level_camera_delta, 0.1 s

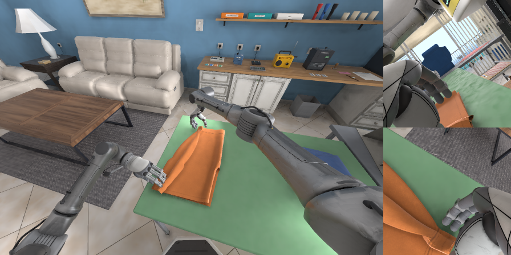R 59 583 633, 37 91 -16, -84 41 36, 60, tips 12 13 134, 25 89 135, 6 89 135, -11 89 131. L -162 580 250, 55 81 -22, -75 59 30, 60, tips 12 -13 134, 25 -89 135, 6 -89 135, -11 -89 131. Base. Camera 636, 0 69 73, 100 0 0

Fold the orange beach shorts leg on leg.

R497499500500500500501t500499500i500500500m500500500r500500500 L498499500500500501499t500500500i500500500m500500500r500500500 B500500500
